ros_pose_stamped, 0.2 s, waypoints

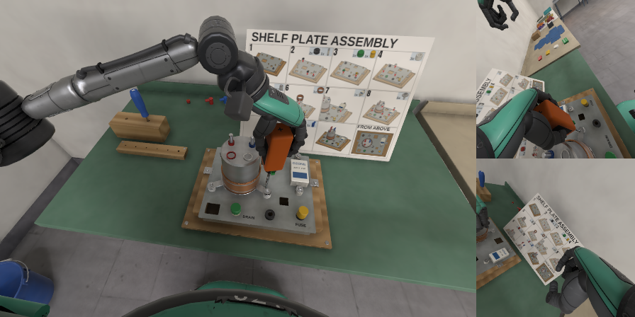R 428 -331 411, 0 0 -100, 94 34 0, 10, tips 18 29 107, 17 65 108, 6 44 74, -10 40 66, -22 39 59. L 379 -26 249, -4 1 -100, -23 97 2, 37, tips 15 -20 124, 22 -71 126, 4 -71 125, -13 -67 120, -28 -88 110. Base. Head 8 48. Camera 105 11 557, 61 9 -78, 14 -99 -1
right_pose: {position: {x: 0.4281, y: -0.3310, z: 0.4112}, orientation: {x: -0.573, y: -0.820, z: -0.002, w: 0.001}}
right_gripper: {position: 0.0104}
right_thumb: {thumb_x: 0.0176, thumb_y: 0.0290, thumb_z: 0.1066}
right_index: {index_x: 0.0175, index_y: 0.0653, index_z: 0.1083}
right_middle: {middle_x: 0.0063, middle_y: 0.0435, middle_z: 0.0740}
right_ring: {ring_x: -0.0100, ring_y: 0.0400, ring_z: 0.0659}
right_little: {little_x: -0.0217, little_y: 0.0391, little_z: 0.0591}
left_pose: {position: {x: 0.3785, y: -0.0256, z: 0.2487}, orientation: {x: 0.116, y: -0.993, z: -0.006, w: 0.018}}
left_gripper: {position: 0.0366}
left_thumb: {thumb_x: 0.0148, thumb_y: -0.0198, thumb_z: 0.1243}
left_index: {index_x: 0.0219, index_y: -0.0715, index_z: 0.1259}
left_middle: {middle_x: 0.0045, middle_y: -0.0713, middle_z: 0.1252}
left_ring: {ring_x: -0.0130, ring_y: -0.0674, ring_z: 0.1204}
left_little: {little_x: -0.0277, little_y: -0.0879, little_z: 0.1097}
base: {forward: 0.0000, left: 0.0000, turn_left: 0.000}
head: {pan: 0.142, tilt: 0.839}

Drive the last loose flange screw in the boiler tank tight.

right_pose: {position: {x: 0.4280, y: -0.3309, z: 0.4112}, orientation: {x: -0.573, y: -0.820, z: -0.002, w: 0.001}}
right_gripper: {position: 0.0105}
right_thumb: {thumb_x: 0.0177, thumb_y: 0.0286, thumb_z: 0.1066}
right_index: {index_x: 0.0175, index_y: 0.0646, index_z: 0.1082}
right_middle: {middle_x: 0.0063, middle_y: 0.0437, middle_z: 0.0738}
right_ring: {ring_x: -0.0101, ring_y: 0.0398, ring_z: 0.0655}
right_little: {little_x: -0.0212, little_y: 0.0397, little_z: 0.0586}
left_pose: {position: {x: 0.3787, y: -0.0306, z: 0.2444}, orientation: {x: 0.116, y: -0.993, z: -0.006, w: 0.017}}
left_gripper: {position: 0.0216}
left_thumb: {thumb_x: 0.0167, thumb_y: -0.0428, thumb_z: 0.1182}
left_index: {index_x: 0.0215, index_y: -0.0584, index_z: 0.1229}
left_middle: {middle_x: 0.0042, middle_y: -0.0648, middle_z: 0.1233}
left_ring: {ring_x: -0.0121, ring_y: -0.0640, ring_z: 0.1203}
left_little: {little_x: -0.0278, little_y: -0.0890, little_z: 0.1096}
base: {forward: 0.0000, left: -0.0001, turn_left: 0.000}
